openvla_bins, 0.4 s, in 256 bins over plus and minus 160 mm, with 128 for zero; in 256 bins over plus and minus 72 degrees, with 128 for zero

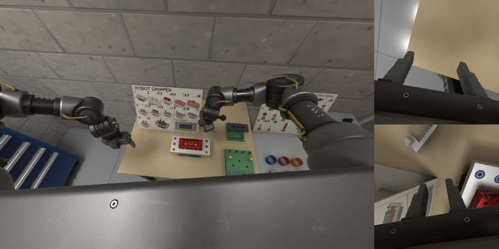R 104 19 789, -2 37 93, 30 89 -35, 32. L -329 115 679, 0 51 86, 100 -6 3, 76. Base. Camera 793, 0 -51 -86

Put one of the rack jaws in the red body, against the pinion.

154 106 154 119 153 179 73 128 128 128 128 128 128 176 128 128 128
